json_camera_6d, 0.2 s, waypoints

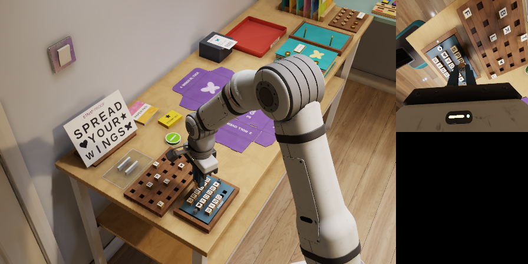R 2 142 1178, -3 73 68, -54 -59 60, 15. Base. Camera 993, 2 -73 -68
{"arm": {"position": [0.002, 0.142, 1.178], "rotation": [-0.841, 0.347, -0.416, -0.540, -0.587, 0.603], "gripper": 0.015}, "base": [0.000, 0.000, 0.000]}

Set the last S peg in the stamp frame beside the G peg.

{"arm": {"position": [0.056, 0.147, 1.178], "rotation": [-0.633, 0.517, -0.577, -0.774, -0.444, 0.451], "gripper": 0.000}, "base": [0.000, 0.000, 0.000]}
